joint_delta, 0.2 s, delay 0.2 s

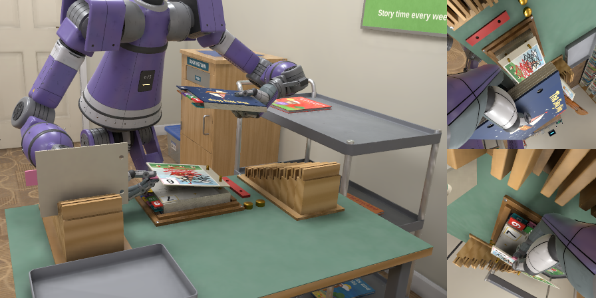R joints 2 27 13 103 96 -75 93, 357 -188 95, 35 91 23, 8 22 -97, 0, tips 16 38 125, 21 53 126, 4 53 125, -12 50 123. L joints 39 54 -23 112 122 -74 107, 365 92 269, -18 -94 28, 6 28 96, 12, tips 16 -35 124, 21 -62 125, 4 -62 125, -12 -60 122. Torso joints 457. Base. Camera 1277 -798 538, -70 65 -31, 67 74 4

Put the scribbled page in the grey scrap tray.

R500503506500511494502500t501524490i498486494m500495498r501495498 L499500501501502501500488t499473488i500517494m500507498r500506498 B500500500
